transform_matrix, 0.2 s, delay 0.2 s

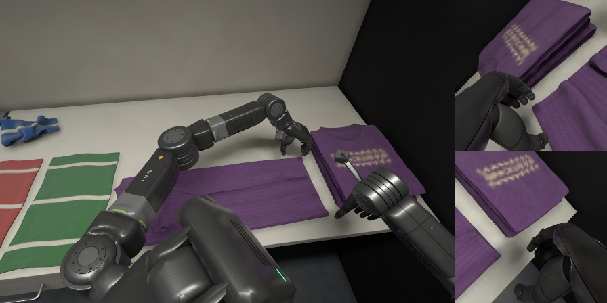R 507 -170 924, -8 22 -97, 84 -50 -19, 55, tips 15 12 124, 21 82 125, 4 82 125, -13 82 121, -28 85 109. L 689 38 867, 1 -2 -100, -52 86 -2, 55, tips 15 -12 124, 21 -82 126, 4 -82 125, -12 -83 122, -27 -84 109. Base. Camera 65 -58 1525, 57 34 -75, 51 -86 0
right matrix: 0.530 0.844 -0.085 0.507 0.836 -0.503 0.221 -0.170 0.143 -0.188 -0.972 0.924; gripper: 0.055; thumb: 0.015 0.012 0.124; index: 0.021 0.082 0.125; middle: 0.004 0.082 0.125; ring: -0.013 0.082 0.121; little: -0.028 0.085 0.109
left matrix: -0.857 -0.516 0.008 0.689 -0.516 0.856 -0.015 0.038 0.001 -0.017 -1.000 0.867; gripper: 0.055; thumb: 0.015 -0.012 0.124; index: 0.021 -0.082 0.126; middle: 0.004 -0.082 0.125; ring: -0.012 -0.083 0.122; little: -0.027 -0.084 0.109
base: 0.000 0.000 0.000

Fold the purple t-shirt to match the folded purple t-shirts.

right matrix: 0.502 0.865 -0.026 0.510 0.864 -0.500 0.056 -0.137 0.036 -0.050 -0.998 0.941; index: 0.021 0.081 0.125; ring: -0.013 0.083 0.121
left matrix: -0.857 -0.516 0.009 0.689 -0.516 0.856 -0.015 0.039 0.000 -0.017 -1.000 0.867; ring: -0.012 -0.082 0.122
